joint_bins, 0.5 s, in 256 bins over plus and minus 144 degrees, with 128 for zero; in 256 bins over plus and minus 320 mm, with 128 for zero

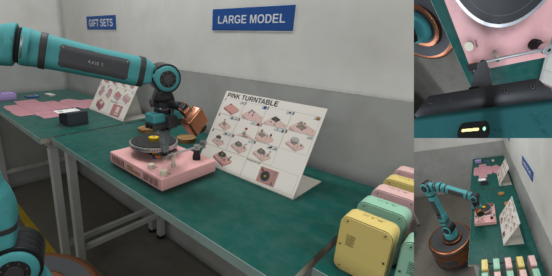R joints -23 -14 117 0 77 69, 468 174 125, 0 1 -100, 72 70 1, 0. Base. Camera 579 -756 460, 2 95 -30, 100 -1 3

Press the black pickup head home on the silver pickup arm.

129 126 121 128 137 127 140 128 128 128
